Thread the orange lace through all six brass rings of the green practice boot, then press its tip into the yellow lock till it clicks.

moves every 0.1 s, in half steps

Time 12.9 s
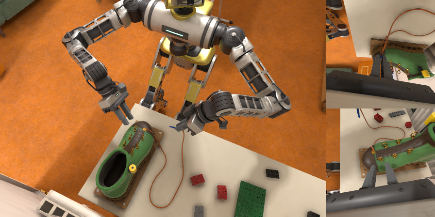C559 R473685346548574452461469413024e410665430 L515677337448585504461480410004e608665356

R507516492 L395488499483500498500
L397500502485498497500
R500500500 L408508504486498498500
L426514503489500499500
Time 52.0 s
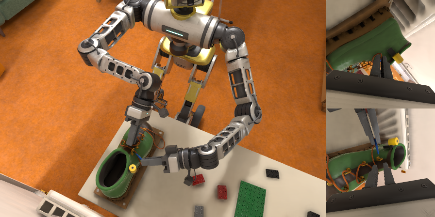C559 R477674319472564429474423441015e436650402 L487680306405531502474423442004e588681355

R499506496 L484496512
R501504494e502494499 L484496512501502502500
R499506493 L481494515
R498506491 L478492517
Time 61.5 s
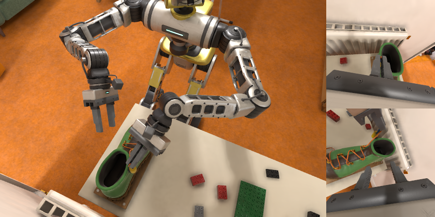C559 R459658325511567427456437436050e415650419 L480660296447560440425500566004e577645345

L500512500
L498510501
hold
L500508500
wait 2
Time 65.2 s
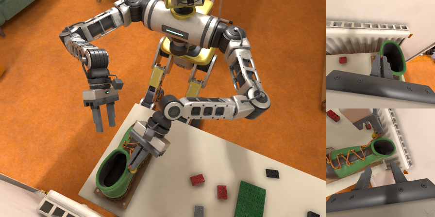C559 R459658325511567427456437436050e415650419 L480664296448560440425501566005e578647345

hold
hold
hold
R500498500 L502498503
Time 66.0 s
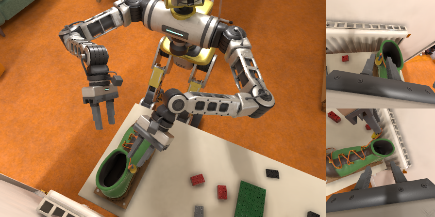C559 R459655326511567427456437436050e415649420 L483659300448560439425501566030e581645345

R497468515 L526444533
R497464518 L530428535
R498462520 L531420536
R499466518 L530424535
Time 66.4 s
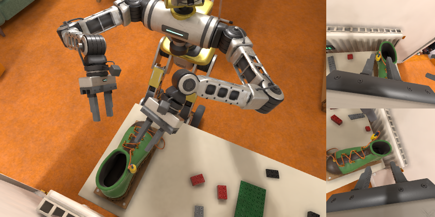C559 R458648330511567427456437436050e414646421 L490645308447560439425501566030e585638347

R498474514 L523440525
R497482510 L515462516
L506482508
hold
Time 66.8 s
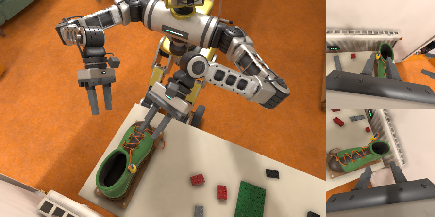C559 R458644332511567427456437436050e413644421 L493635312448560439425501566030e587634348

hold
R500500500
hold
hold
R500500497
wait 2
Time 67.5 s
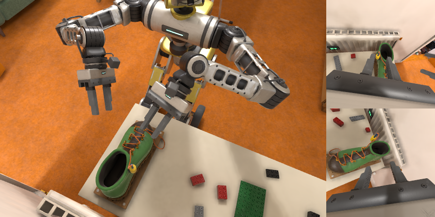C559 R458644332511567427456437436050e414644421 L493635312448560440425501566030e587634348

hold
hold
hold
hold
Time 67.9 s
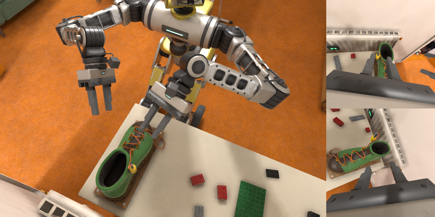C559 R458644332511567427456437436050e414644421 L493635312448560440425501566030e587634348

hold
hold
hold
hold
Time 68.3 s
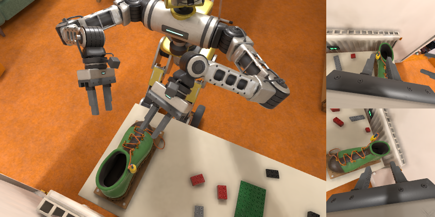C559 R458644332511567427456437436050e414644421 L493635312448560440425501566030e587634348

done
